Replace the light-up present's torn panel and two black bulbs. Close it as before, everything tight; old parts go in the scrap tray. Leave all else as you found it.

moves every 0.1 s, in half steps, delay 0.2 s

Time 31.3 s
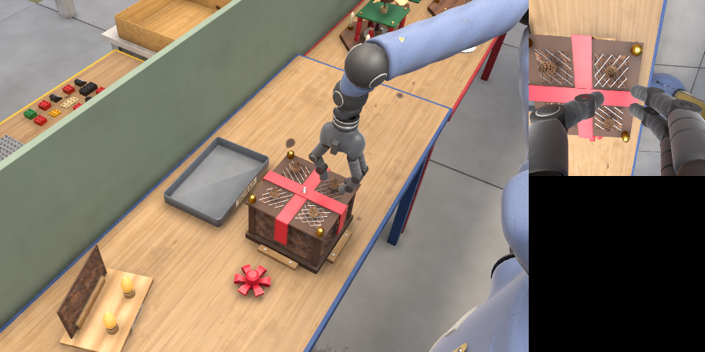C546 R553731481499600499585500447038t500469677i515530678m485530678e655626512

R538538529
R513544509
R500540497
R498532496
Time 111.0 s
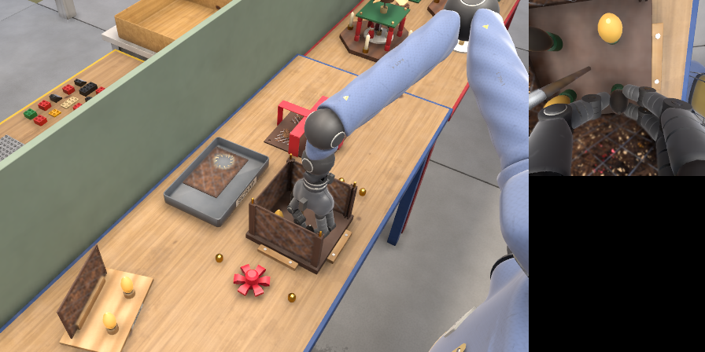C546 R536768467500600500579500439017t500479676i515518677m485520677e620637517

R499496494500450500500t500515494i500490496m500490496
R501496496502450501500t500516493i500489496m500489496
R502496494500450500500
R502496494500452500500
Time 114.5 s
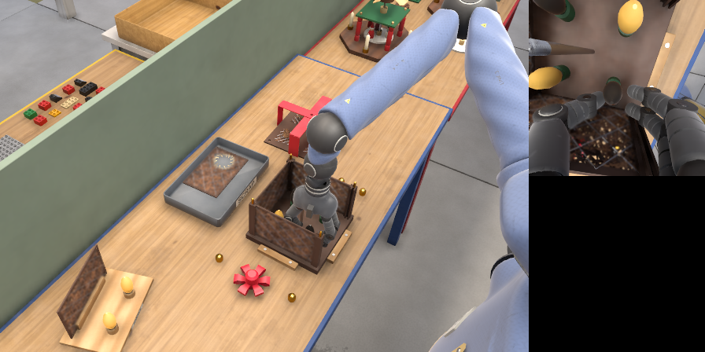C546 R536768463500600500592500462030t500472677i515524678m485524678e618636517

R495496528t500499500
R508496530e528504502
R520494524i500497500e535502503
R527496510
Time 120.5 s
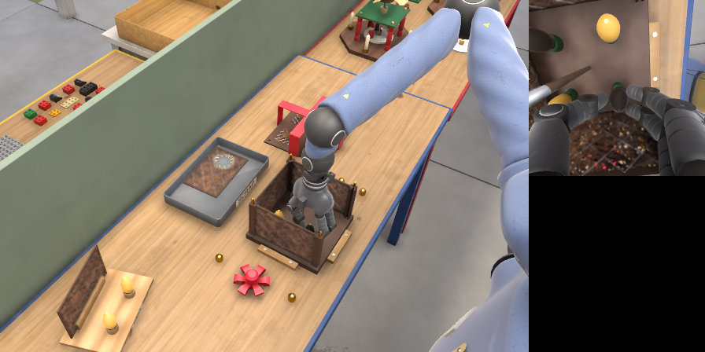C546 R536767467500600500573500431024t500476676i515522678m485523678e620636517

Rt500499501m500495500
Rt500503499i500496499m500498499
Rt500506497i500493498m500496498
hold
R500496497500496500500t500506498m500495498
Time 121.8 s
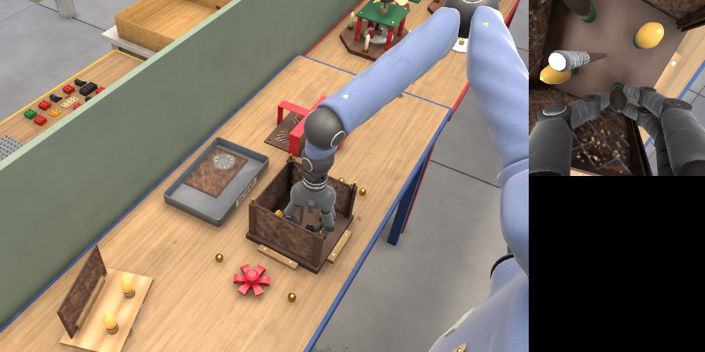C546 R536766466500600500600500491018t500479676i515519678m485520678e619635517

hold
R501490498
hold
hold
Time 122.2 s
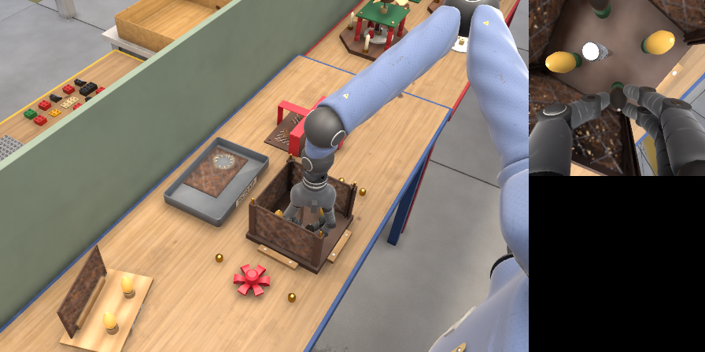C546 R536766466500600500600500498018t500479676i515519678m485519678e619634516

R500498497
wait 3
R501496498t500507497
R501494498t500503499i500497499m500498499
Rt500499500i500501500m500501500
Rt500498500i500502500m500502500
Rt500497500i500503500m500503500
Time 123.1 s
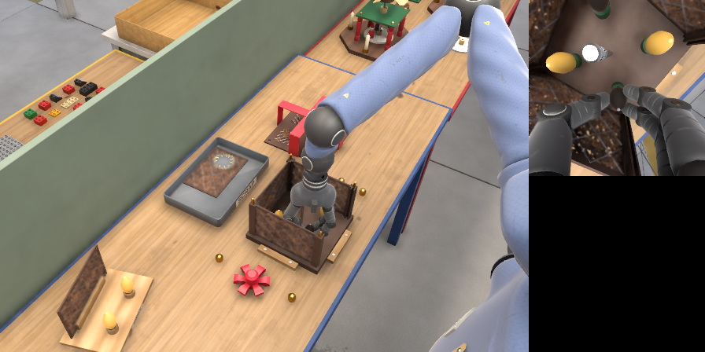C546 R536766466500600500600500498018t500479676i515519678m485519678e619634516

R500498497500504500500t500497500i500503500m500503500
R500502497500526500500t500498500i500504500
R500506497500552500500
R501504498500564500500m500501500e505512503
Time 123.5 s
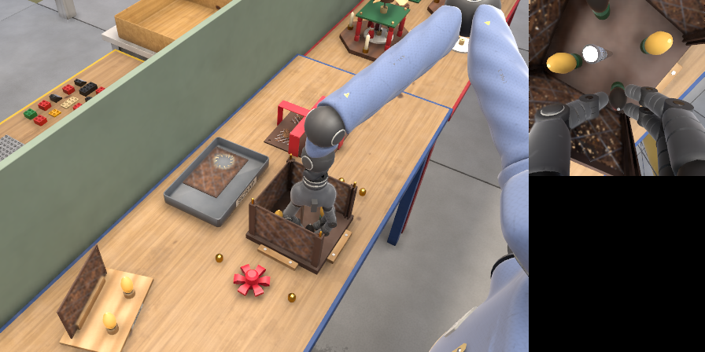C546 R536765466500600500600500497024t500475676i515521679m485522678e619634516

R501500498500566500500
R500498497502566501500
R501498498501562498500
R501496498501540498500
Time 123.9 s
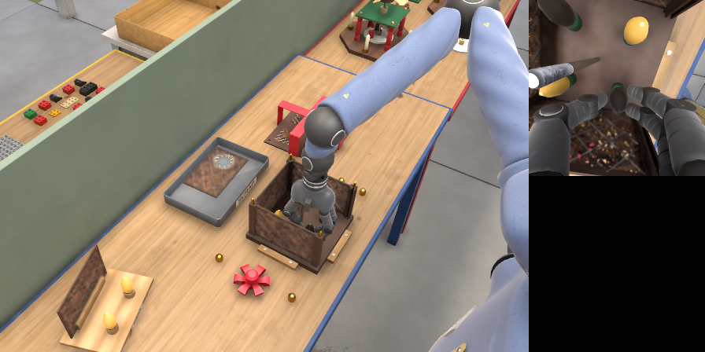C546 R536766467500600500590500456027t500475676i515524679m485524678e620636517

hold
hold
hold
Rt500504500i500494499m500496500
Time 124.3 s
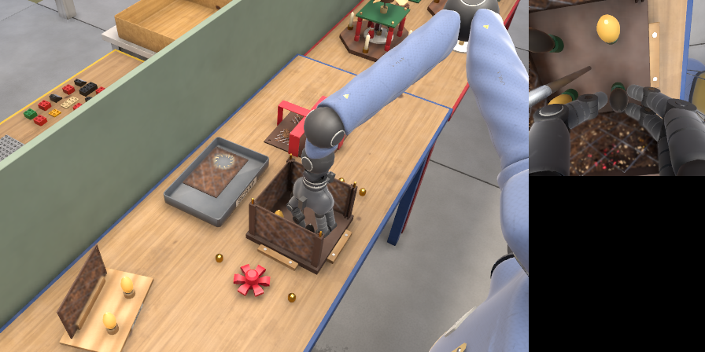C546 R536766467500600500573500431027t500475676i515524679m485524678e620637518

R500498497
Rt500504500i500494499m500496500e504498501
Rt500499500i500499500m500500501
Rt500503499i500498499m500498499
Rt500507498i500495498m500495498
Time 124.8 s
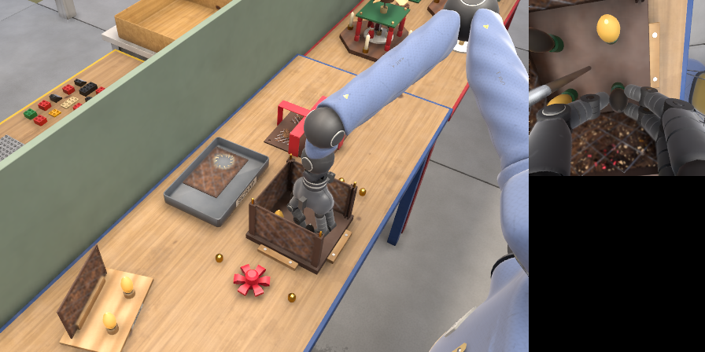C546 R536767467500600500573500431021t500478677i515520678m485521678e620637517

Rt500510496i500493497m500493497
Rt500509497i500493498
R500496497500486500500t500507497m500494498
R501496496500460500500t500505499i500495499m500495499
R501496496500440500500e504498501
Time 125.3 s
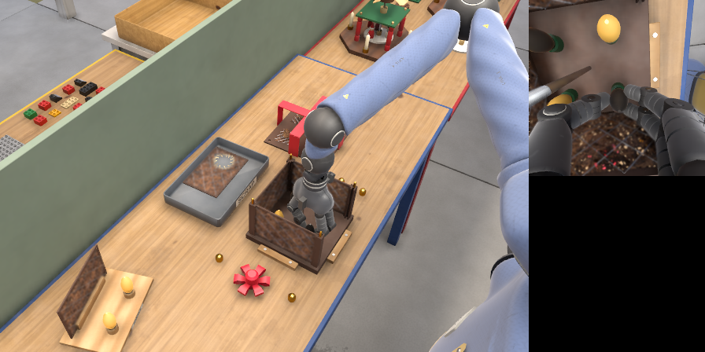C546 R536767467500600500573500432018t500479676i515519677m485520678e620637517

R501496496499434502500t500506498
R501496496499434502500t500508497i500495498m500494498e504496498
R501496496500434500500i500494498
R501494496502448501500t500509497m500493498
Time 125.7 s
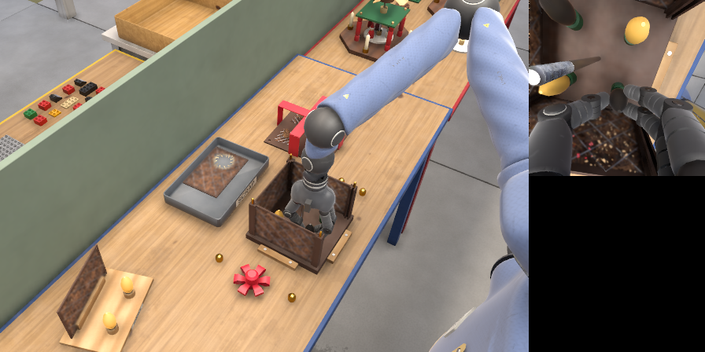C546 R536766467500600500595500468019t500479676i515519678m485520678e620636517

R501490496500474500500i500493498
R501488498
R500490497
hold
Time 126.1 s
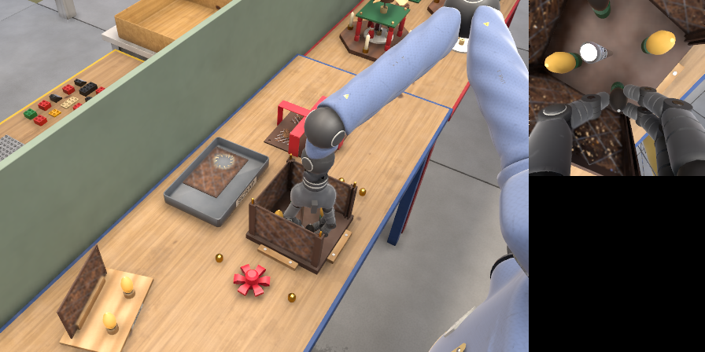C546 R536766466500600500600500498018t500479676i515519678m485520678e619635517

hold
R500498497
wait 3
R501494498t500508497i500494498m500494498
R500492497t500503499i500498499m500497499
Rt500499500i500501500m500501500
Rt500498500i500502500m500502500
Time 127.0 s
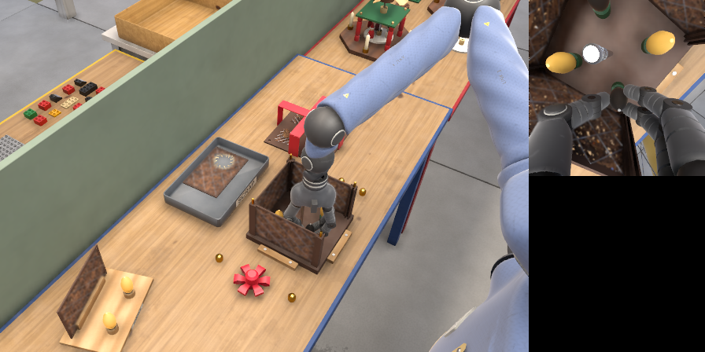C546 R536766466500600500600500498018t500479676i515519678m485520678e619635517

Rt500497500i500503500m500503500
R502496497502504501500t500497500i500503500m500503500
R501502498502528501500
R500506500500552500500i500502500
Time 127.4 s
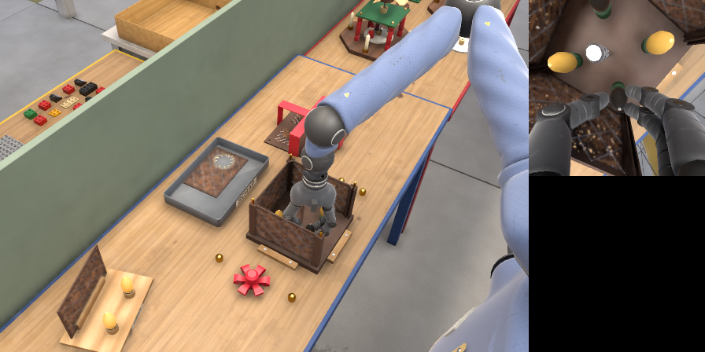C546 R536765466500600500600500497025t500476676i515523678m485523678e620635517

R498506499500564500500t500499500e502512504
R500500497500566500500
R501496498500566500500
R503498500501562498500
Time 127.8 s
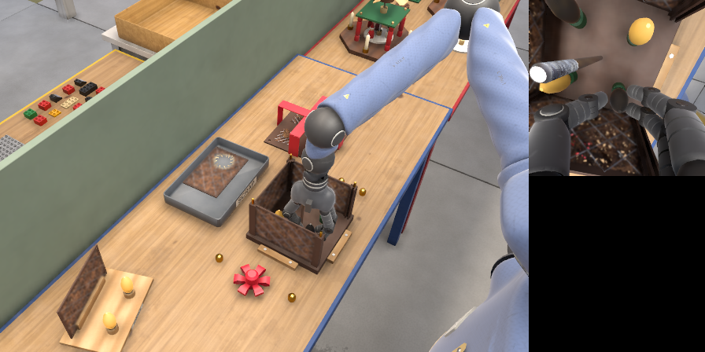C546 R535767467500600500592500461027t500475677i515524678m485525679e620636517

R501498498501538498500
R500498497500514500500
Re506498499
R502496497500500500500
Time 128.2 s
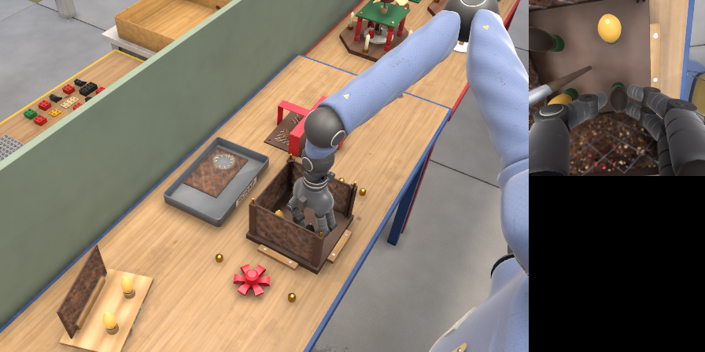C546 R536767467500600500573500432028t500474677i515524678m485525679e620638518

hold
Rt500504500i500495500m500495500
R500498497t500505500i500494500m500494500
Rt500505500i500494500m500494500
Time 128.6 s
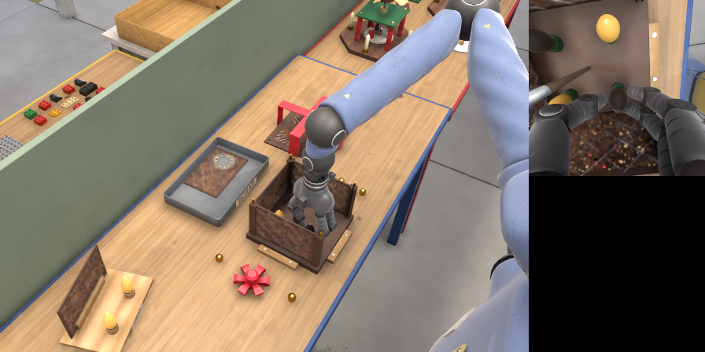C546 R536766467500600500573500431028t500474677i515524678m485525679e620637517

Rt500501500i500499499m500498499
Rt500504498i500496498m500496498
Rt500507497i500494497m500493497
R500498497500496500500t500509496i500492497m500492497
R500496497500474500500t500509497
R500496497500448500500t500506499i500495499m500495499
